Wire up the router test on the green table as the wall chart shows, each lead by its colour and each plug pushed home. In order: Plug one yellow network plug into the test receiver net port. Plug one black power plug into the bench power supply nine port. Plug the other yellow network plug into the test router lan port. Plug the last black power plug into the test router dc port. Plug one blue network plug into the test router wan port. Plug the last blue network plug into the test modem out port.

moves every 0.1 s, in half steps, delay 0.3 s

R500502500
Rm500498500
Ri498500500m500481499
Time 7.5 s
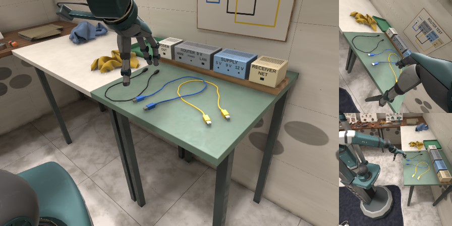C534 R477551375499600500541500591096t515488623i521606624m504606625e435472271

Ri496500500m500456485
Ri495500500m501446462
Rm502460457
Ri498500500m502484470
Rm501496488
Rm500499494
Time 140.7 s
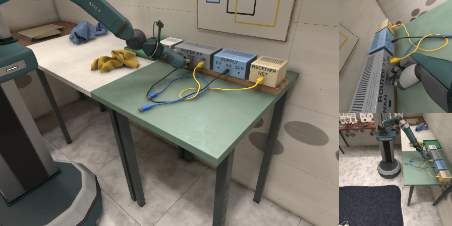C534 R511587478558537572556545431000t509540622i522553625m506545563e398499447

Rt506506499i501491497
Ri501492497
Rt504506498
Ri500493497
hold
R498504501t503507498i501494498
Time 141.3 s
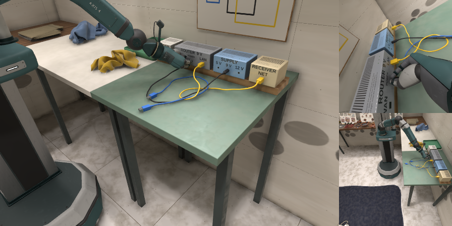C534 R512587477559537572556545431000t512538624i517554625m506545563e398499447

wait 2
R498504501
Rt501505499i500495498
Rt500501500i500498500
Rt500499500i500501500
Rt500497500i500503500
R496504499t500495500i499506500
R490502491t502486500i499516499m500499505
R480498481500502502500t502489501i498518500m500499504
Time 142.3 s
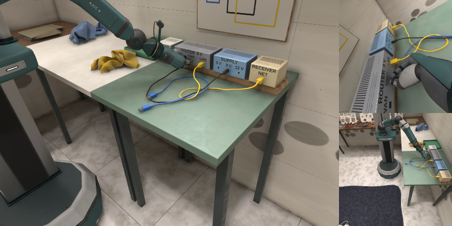C534 R512587477559537572556545431000t512538624i517554626m506545563e398499447

R473492469500504500500i498516499m500499507
R466484461500504500500t501498500i499504500m500500506
R459474455500506500500t501499500i500497501m500500506
R456462452500506500500
R459458457500506500500
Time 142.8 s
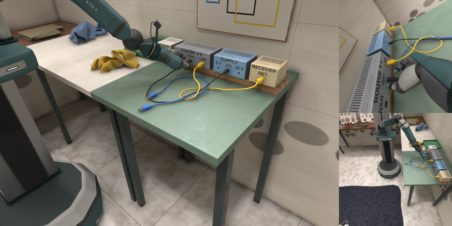C534 R508586474560537571555545430018t514525624i515572625m506544568e397495446

R467462465
R479474476500504502500m500500501
R487484485
R493492494
R499496498
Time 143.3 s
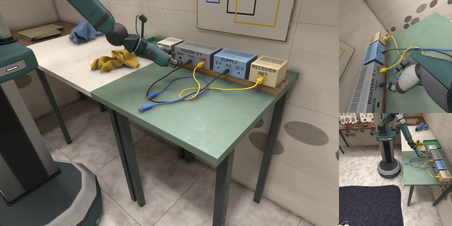C534 R498578462563537568552545427018t515524624i515570626m506544574e390482441

hold
hold
hold
R506506508493494494500t501503500i500496499
R515512516486488490500t501510498i501489497m500500498
R523518524481482487500t500504499i500495499m499500500
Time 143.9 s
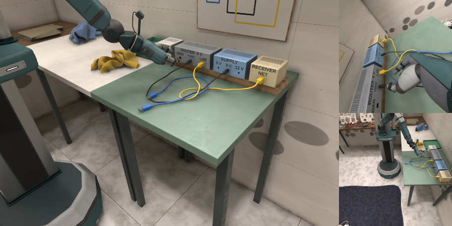C534 R496575460564538567550546427018t515524624i516570626m506543574e388480440

R526520529475480484500t501510498i501490498m500500498
R527522531474478481500t500501500i500501500m500500501
R528522529472480481500t500495501i499506501
R528520529472480481500t499493502
R527520531474482481500
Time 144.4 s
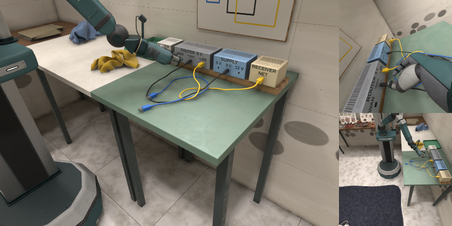C534 R501579465559542569562530428006t516531623i516561624m506543573e392485442

R524522528481486485500
R519522523488492491500
R515516516495496497500
R510512511
R505508505500500500500
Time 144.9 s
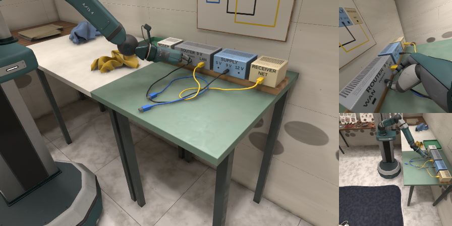C534 R508585473555549568577503436014t515527625i515567625m506543574e397496445

R503504503
hold
hold
hold
Rt500507500i500497501
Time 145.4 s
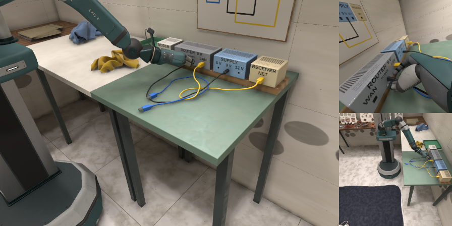C534 R510588476554550568578500437014t515527625i515567625m506543574e399500446

R500500500
Rt500506500i500496500
Ri500494500
Rt500500499i500494500
Ri501494500
Rt500505499i500496499
